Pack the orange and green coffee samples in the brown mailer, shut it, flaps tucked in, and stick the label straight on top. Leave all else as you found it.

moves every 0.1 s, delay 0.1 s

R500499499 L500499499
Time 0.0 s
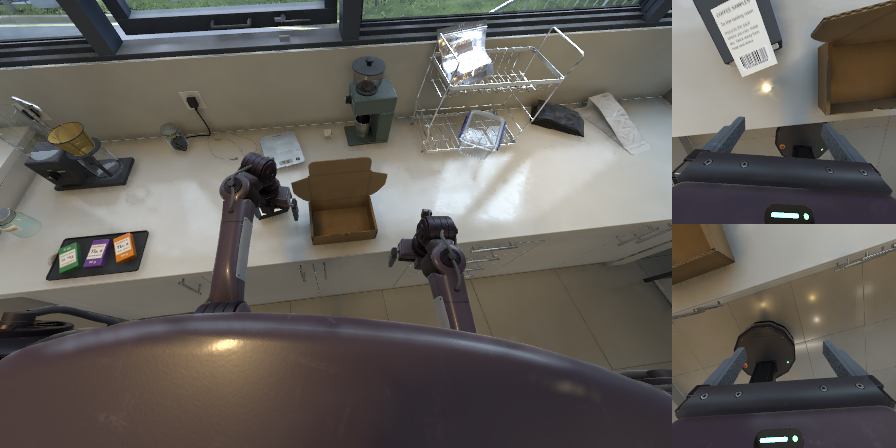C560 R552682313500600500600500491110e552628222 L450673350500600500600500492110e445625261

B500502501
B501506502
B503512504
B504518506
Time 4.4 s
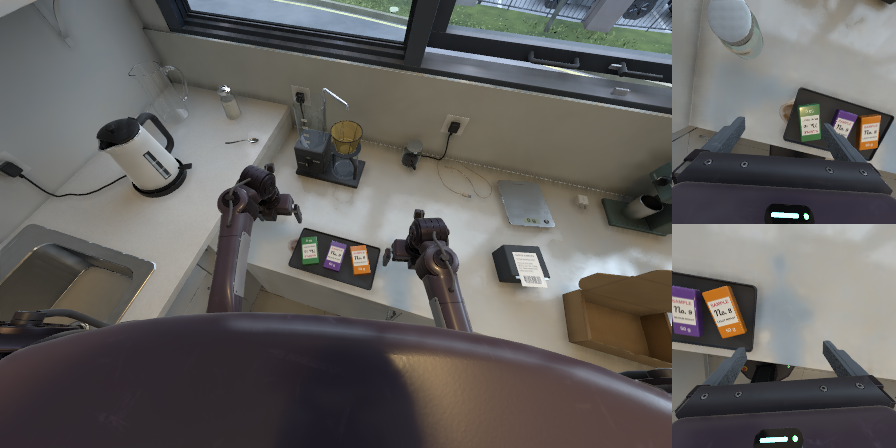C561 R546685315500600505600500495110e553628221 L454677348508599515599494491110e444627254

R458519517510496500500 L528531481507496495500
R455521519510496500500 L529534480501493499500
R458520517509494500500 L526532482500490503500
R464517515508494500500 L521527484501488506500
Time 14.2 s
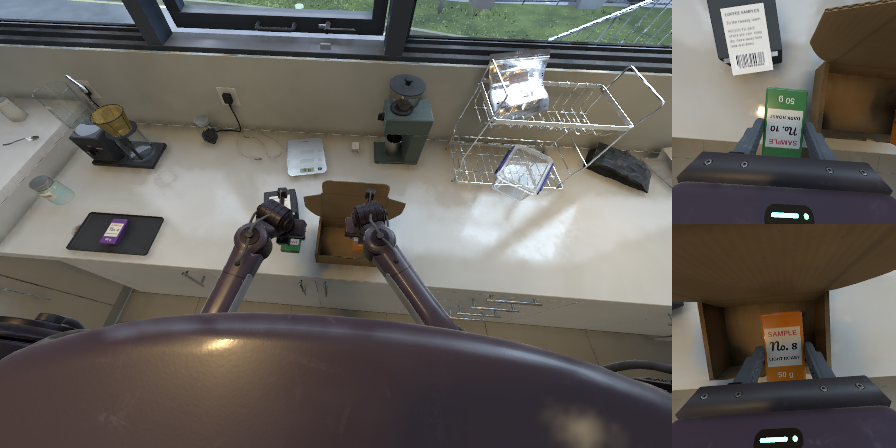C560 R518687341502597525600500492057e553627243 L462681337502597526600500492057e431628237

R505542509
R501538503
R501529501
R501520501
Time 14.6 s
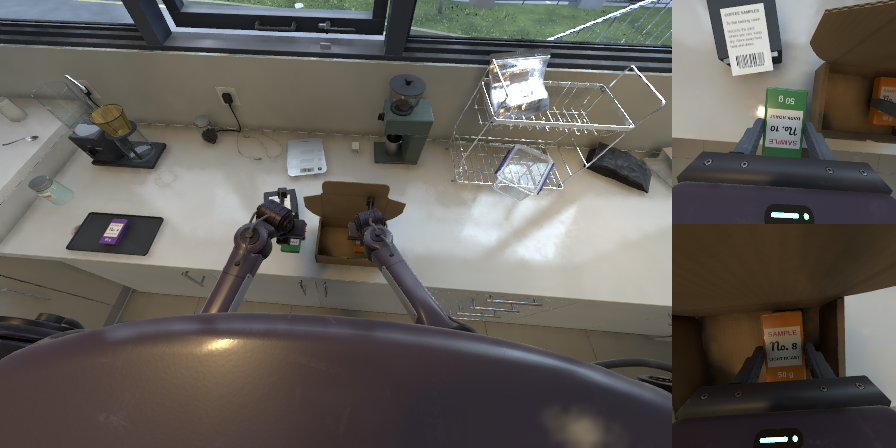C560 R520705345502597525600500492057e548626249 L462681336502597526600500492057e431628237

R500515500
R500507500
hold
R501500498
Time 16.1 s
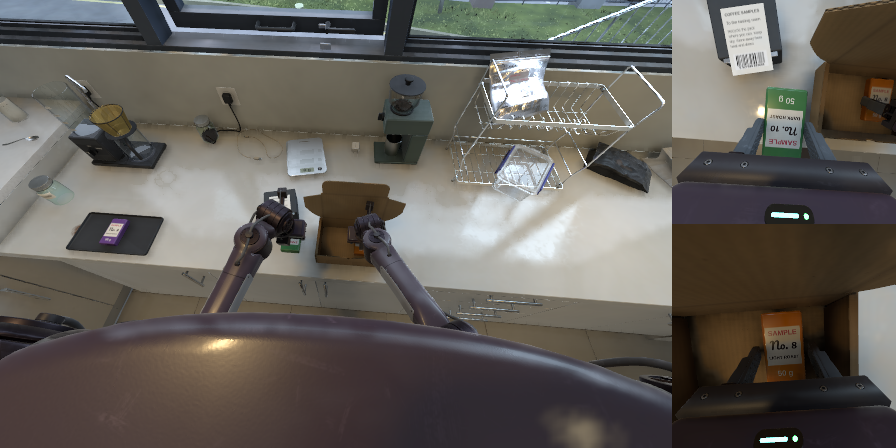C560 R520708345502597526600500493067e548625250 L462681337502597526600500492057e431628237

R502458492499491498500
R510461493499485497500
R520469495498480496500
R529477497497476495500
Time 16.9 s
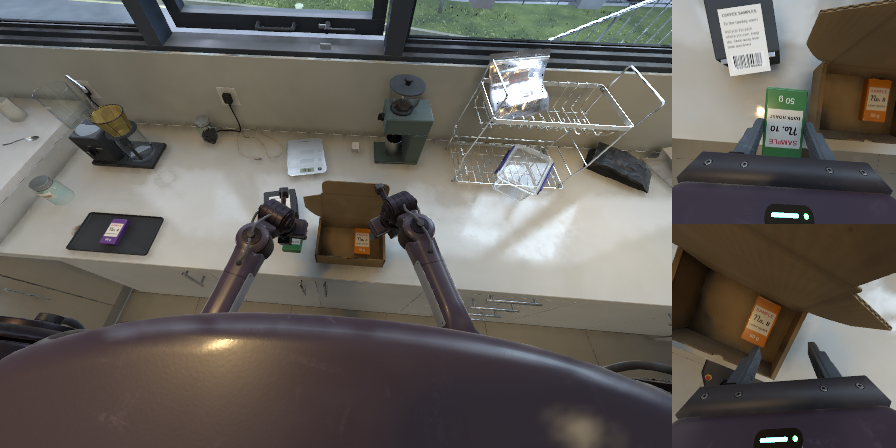C560 R536683342499598520587491548067e555627242 L464682337503597526600500491057e431628238

R535484497495471498500 L544505510504503496500
R533484501496471500500 L548506511
R529484506496472502500 L549507510
R520486517496473503500 L546511510499499501500
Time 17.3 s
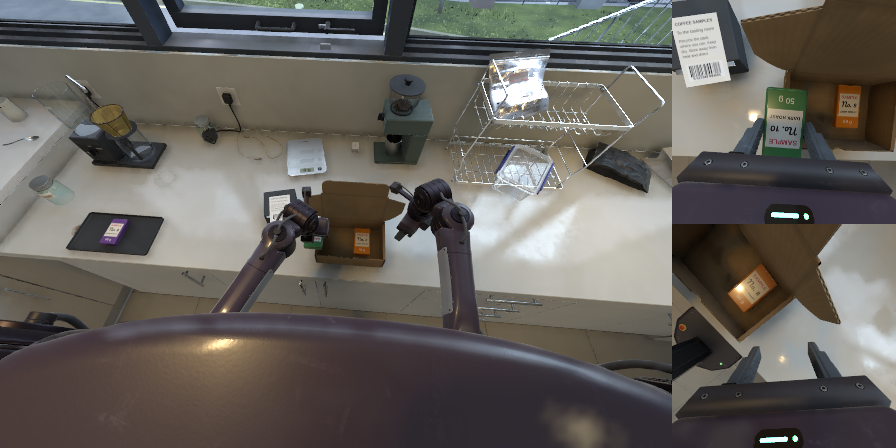C560 R551676341494599512557493582067e549626247 L482684342507595530599496489057e434628246

R511488529497474503500 L540518509497498503500
R506489531498478503500 L525531507497498503500
R504491526499484503500 L509541505498499502500
R502493517500489502500 L500538502
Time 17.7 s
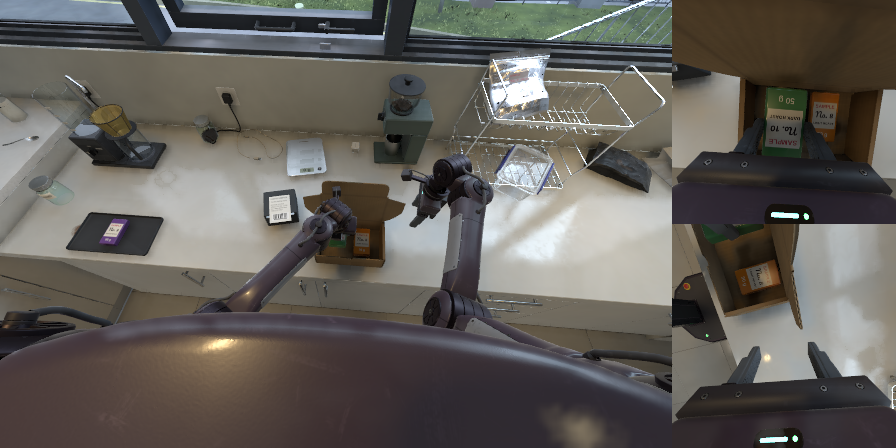C561 R557671352485599503521500598067e548619265 L498694346503596526600499491057e442625259

R500494510500492501500 L498529501
R499496504 L498521499
R499498500500499500500 L499515499
R500499499 L500508499
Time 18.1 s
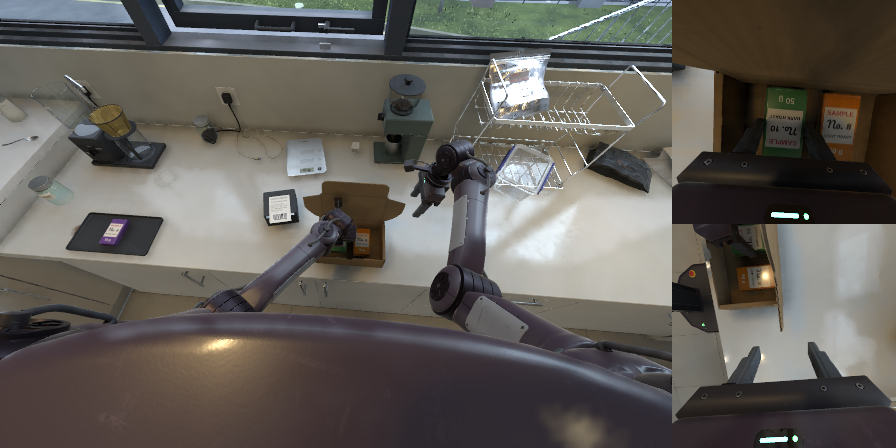C561 R558669358483598500508501600067e551615273 L499708347502597526600500491057e447624264

hold
hold
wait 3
R498499498
hold
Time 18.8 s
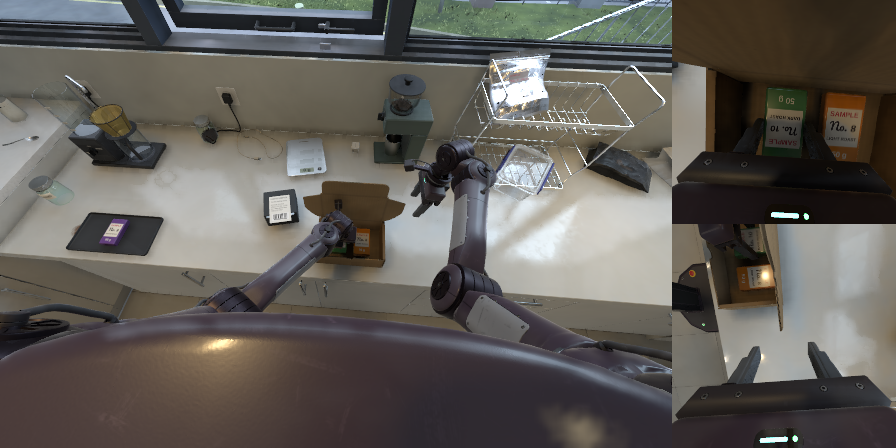C560 R558669358483598500508501600067e552615273 L499710347502597526600500491057e448623265

R498499499
hold
hold
L499500499500499500510
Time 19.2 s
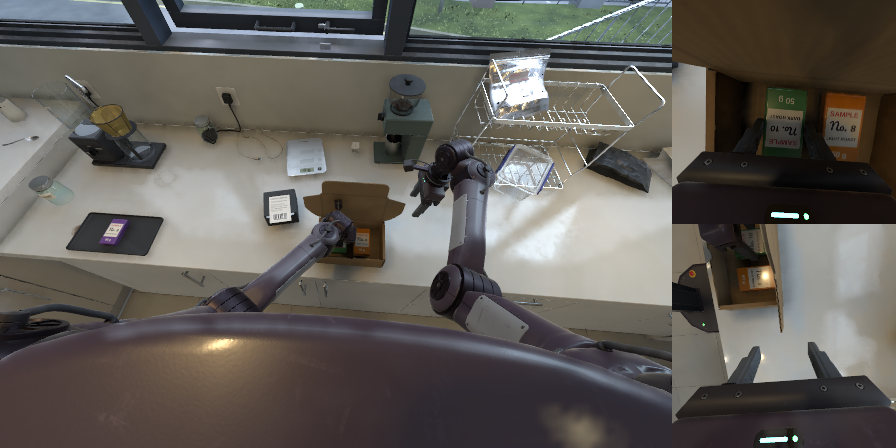C560 R558669358483598500508501600067e551615273 L499710347502597526600500491057e448623265

hold
L498500499500500500500
hold
hold
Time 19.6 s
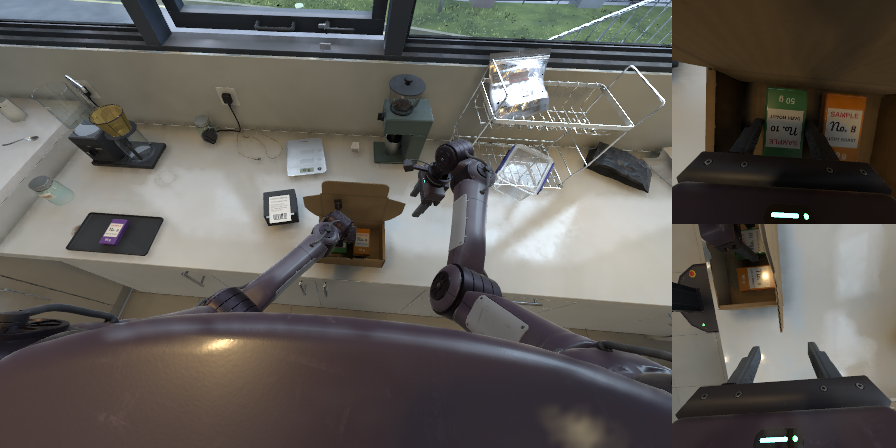C561 R558669358483598500508501600067e551615273 L499710347502597526600500492067e448623264

hold
L500497499
L500489497500502500500
L499478496500504500500
L498467494500506501500
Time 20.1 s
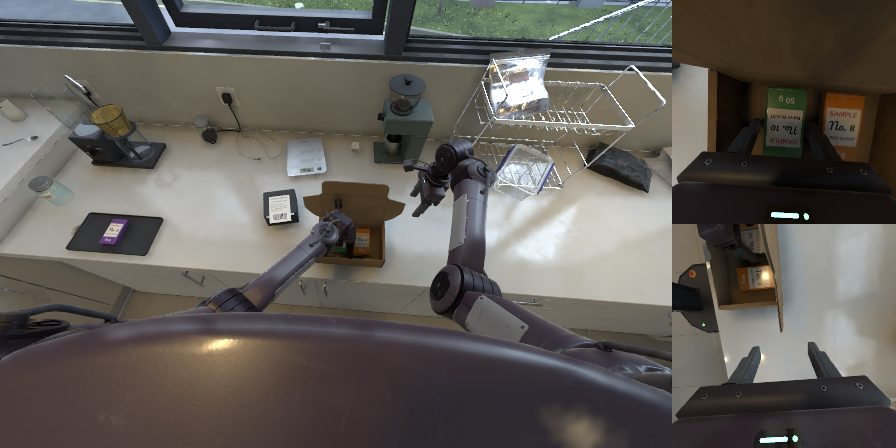C561 R558669358483598500508501600067e551615273 L499708347502597526600500491067e447624264

L496459493500509502500
L489461494499514504500
L480468498499518505500
L472477501498523506500
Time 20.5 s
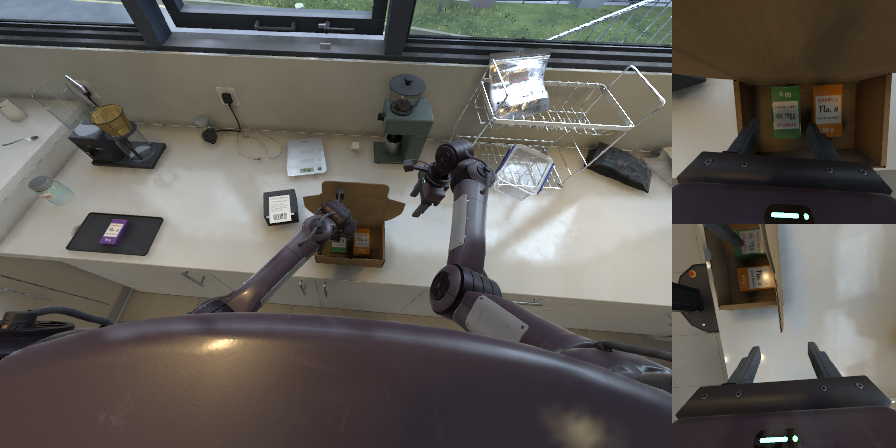C560 R558669358483598500508501600067e551615273 L497692345503597525597503476067e440625259

L466483502497527506500
L464485502496528506500
L464484502496528505500
L465484502496528503500
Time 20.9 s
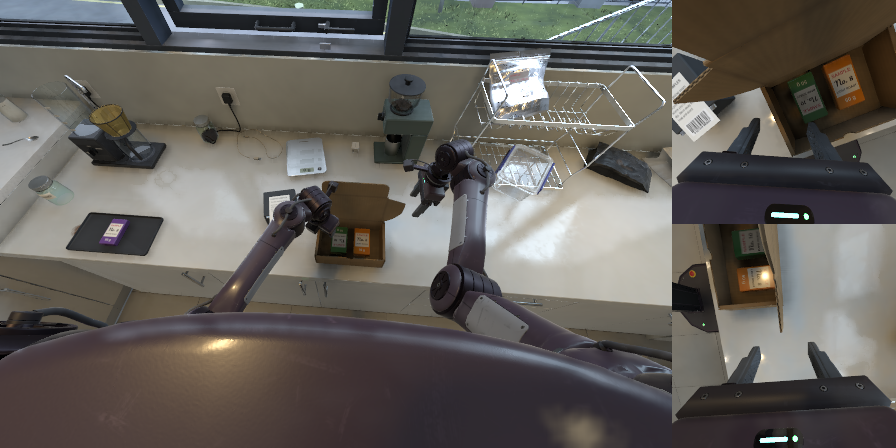C561 R558669358483598500508501600067e552615273 L483683346503598520580510440067e437626256

L465484502495528502500
L467484504495528501500
L470485508496529499500
L481487520496529498500
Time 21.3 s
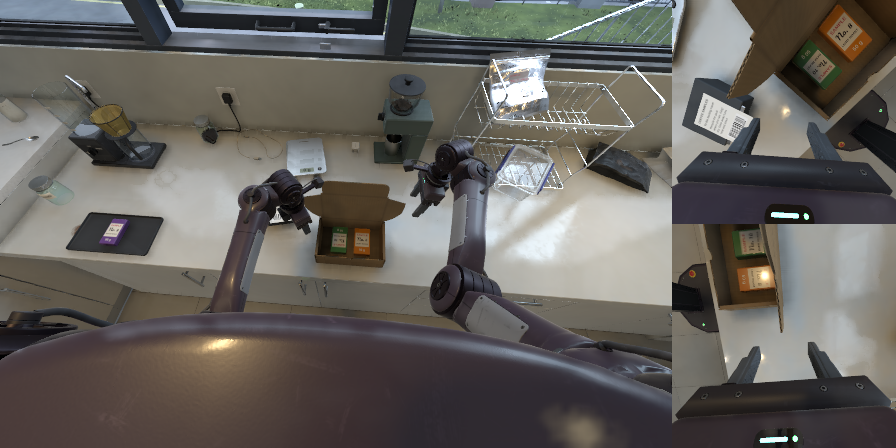C560 R558669358483599500508501600067e552615273 L467676347507599511546507412067e444626257

R499499499 L493487531496527497500
R494500500 L499487534497524497500
R487502500 L503490530498520497500
R482503499 L511495518499513497500
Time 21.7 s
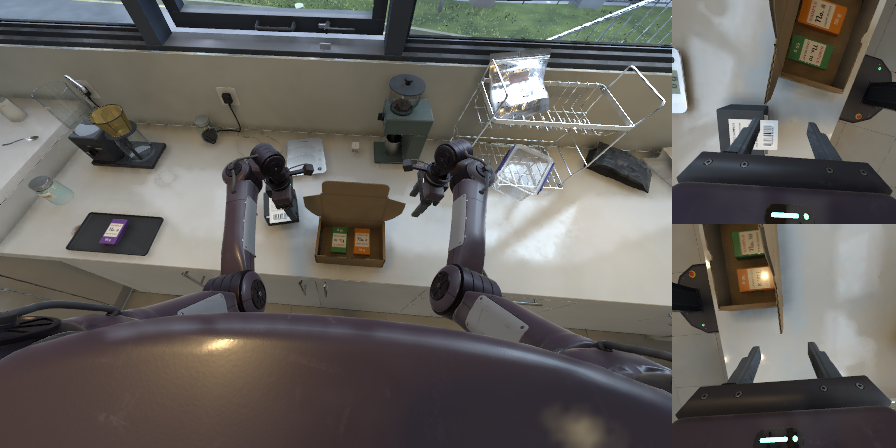C561 R557669358483599500508501600067e551615273 L462671359514599501506500400067e450618275

R481503499 L520500507500507498500
R483502498 L522503500
R488502498 L519502498
R493501499 L511501498
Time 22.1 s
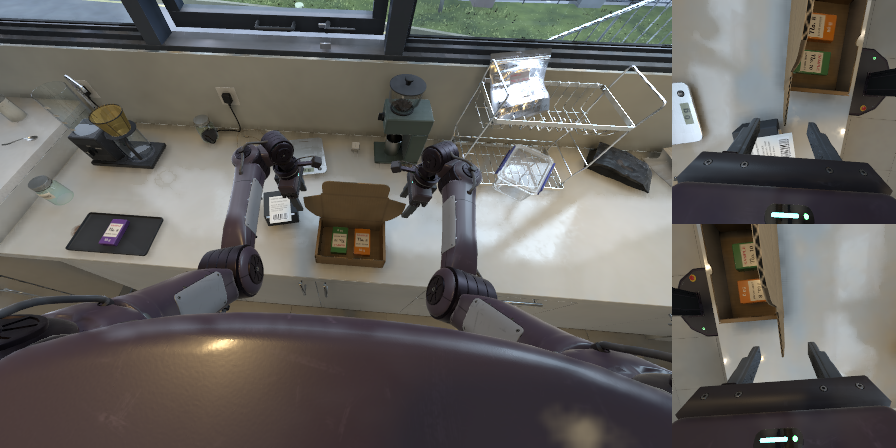C561 R549671358483599500508501600067e550615271 L470671365517598498492499400067e449613283

L503500498
hold
hold
R500498499
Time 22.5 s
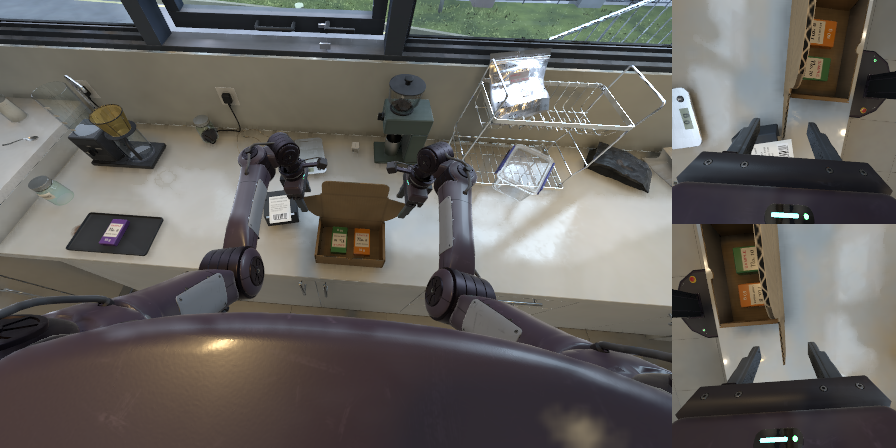C561 R547672358483599500508501600067e549615271 L472672364517599498492499400067e449614282

hold
hold
hold
L500498498
hold
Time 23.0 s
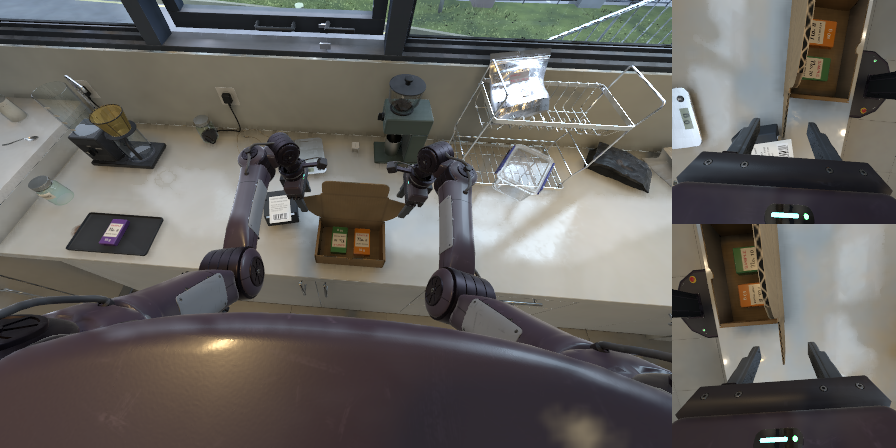C561 R548672358483598500508501600067e549615272 L472672364517598498492499400067e449614282

hold
R500499498500500500460 L500499499500500500460
R500499498500500500460 L500499499500500500460
R500499499501500500460 L500499499500500500460
R499499499
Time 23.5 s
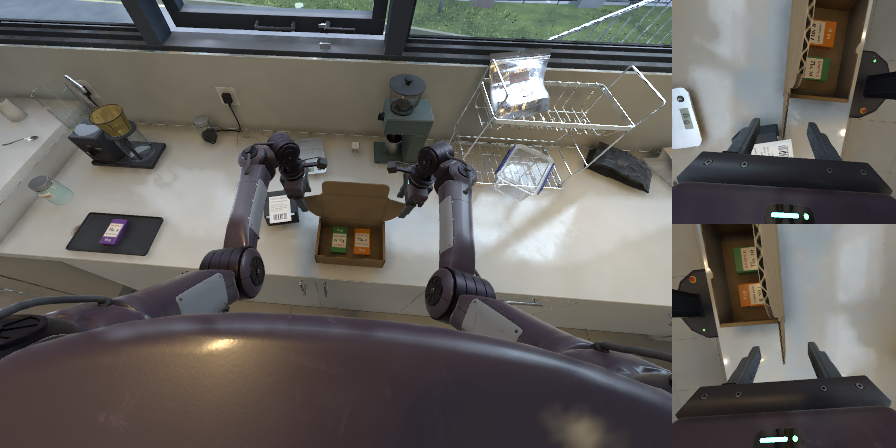C561 R548672358483599500508501600067e549615272 L472672364517598498492499400067e449614282

L499498498500500500460
R500499498500500500460 L499498498500500500460
R500499498500500500460 L500499498500500500467
R500499498500500500470
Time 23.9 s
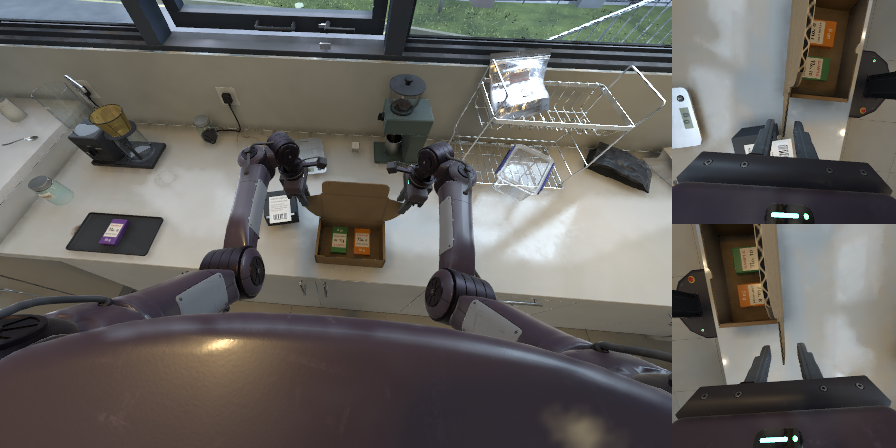C561 R548672358483599501508500600030e549615271 L472672364517598498493499400027e450613282

hold
hold
hold
hold
